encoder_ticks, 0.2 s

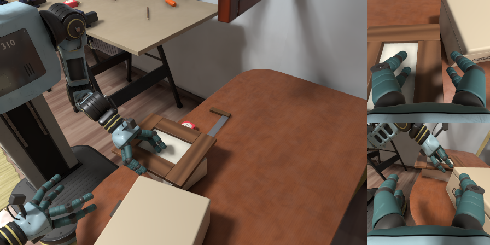R joints 10 25 -12 94 104 -85 4, 421 -74 145, -10 97 -20, 99 12 11, 112, tips 19 -66 131, 19 66 131, -19 66 131, -19 -66 131. L joints -12 -5 -22 127 -31 -71 110, 478 146 110, 76 13 -64, 12 -99 -6, 81, tips 19 49 131, 19 -49 131, -19 -47 131, -19 47 131. Torso joints 448. Camera 896 -156 697, -50 55 -67, 78 63 -6
2167,2327,1908,3116,3228,1081,2090,112,19,-66,131,19,66,131,-19,66,131,-19,-66,131,1910,1997,1796,3491,1699,1242,3301,81,19,49,131,19,-49,131,-19,-47,131,-19,47,131,448

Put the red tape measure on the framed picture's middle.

2167,2327,1908,3116,3228,1081,2090,112,19,-66,131,19,66,131,-19,66,131,-19,-66,131,1911,1995,1794,3494,1698,1237,3299,82,19,49,131,19,-49,131,-19,-49,131,-19,49,131,448
